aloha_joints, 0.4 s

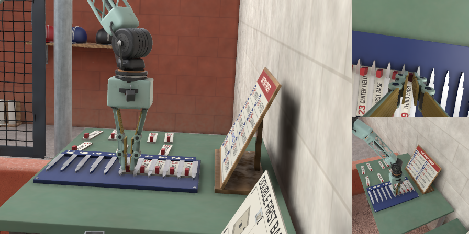R joints 33 53 86 -1 41 -122, 775 -482 48, -1 -1 -100, -100 0 1, 11. Torso joints 143. Camera 1006 -2038 489, -6 98 -19, 100 7 4
[0.570, 0.917, 1.505, -0.016, 0.719, -2.128, 0.06, 0.143]

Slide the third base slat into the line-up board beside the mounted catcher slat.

[0.570, 0.917, 1.507, -0.014, 0.718, -2.130, 0.17, 0.143]
